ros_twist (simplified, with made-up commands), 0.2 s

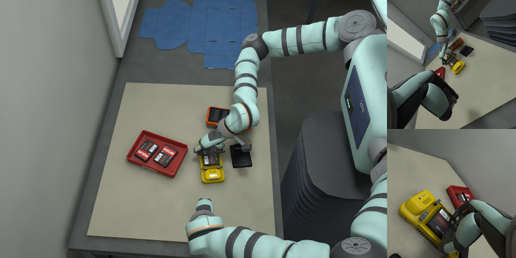R 481 19 35, 1 0 -100, 99 16 1, 21, tips 13 16 90, 14 63 91, 5 37 62. L 479 272 120, 0 1 -100, -18 98 1, 0, tips 18 -37 68, 15 -40 104, 5 -37 62. Base. Camera 465 593 981, 7 -58 -81, -100 -7 -3

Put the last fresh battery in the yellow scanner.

right_twist: {linear: {x: 0.000, y: 0.000, z: -0.026}, angular: {x: 0.00, y: 0.00, z: 0.00}}
right_gripper: {position: 0.022}
right_thumb: {thumb_x: 0.000, thumb_y: 0.000, thumb_z: 0.000}
right_index: {index_x: 0.000, index_y: 0.000, index_z: 0.000}
right_middle: {middle_x: 0.000, middle_y: 0.000, middle_z: 0.000}
left_twist: {linear: {x: 0.000, y: 0.000, z: 0.000}, angular: {x: 0.00, y: 0.00, z: 0.00}}
left_gripper: {position: 0.000}
left_thumb: {thumb_x: 0.000, thumb_y: 0.000, thumb_z: 0.000}
left_index: {index_x: 0.000, index_y: 0.000, index_z: 0.000}
left_middle: {middle_x: 0.000, middle_y: 0.000, middle_z: 0.000}
cmd_vel: {linear: {x: 0.000, y: 0.000}, angular: {z: 0.00}}
